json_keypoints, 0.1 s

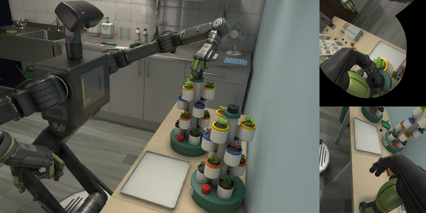R 222 -451 262, 0 -1 -100, 51 86 -1, 66, tips 15 6 124, 24 87 126, 6 87 126, -10 40 66, -22 39 60. L 490 244 394, -1 2 -100, 38 92 1, 29, tips 17 -23 124, 24 -66 125, 6 -67 125, -10 -43 56, -22 -41 51. Base. Camera 657 -814 734, -28 86 -44, 94 33 6
{"right": {"points": [221.9, -450.2, 381.5, 199.7, -488.7, 261.9, 243.8, -414.3, 261.1], "thumb": [15.0, 5.9, 124.4], "index": [24.0, 87.4, 125.8], "middle": [6.3, 87.4, 125.6], "ring": [-10.0, 39.9, 65.6], "little": [-21.6, 38.7, 60.0]}, "left": {"points": [491.7, 242.2, 513.5, 499.9, 267.0, 393.8, 481.0, 221.6, 393.3], "thumb": [16.8, -22.6, 124.4], "index": [23.9, -66.5, 125.4], "middle": [6.5, -67.1, 124.7], "ring": [-9.9, -43.2, 55.7], "little": [-21.6, -41.4, 51.0]}, "base": [0.0, 0.0, 0.000]}

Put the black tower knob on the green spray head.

{"right": {"points": [221.8, -449.9, 381.6, 199.8, -488.3, 262.0, 243.8, -414.1, 261.3], "thumb": [15.4, 5.7, 124.4], "index": [24.0, 87.3, 125.8], "middle": [6.3, 87.8, 125.8], "ring": [-10.0, 39.9, 65.7], "little": [-21.2, 39.2, 59.6]}, "left": {"points": [492.1, 241.1, 512.0, 497.6, 259.2, 392.3, 484.1, 227.7, 391.8], "thumb": [17.6, -55.9, 112.4], "index": [22.0, -49.5, 120.3], "middle": [5.8, -52.7, 119.1], "ring": [-10.1, -43.0, 55.6], "little": [-21.0, -40.9, 51.4]}, "base": [0.1, 0.1, 0.000]}
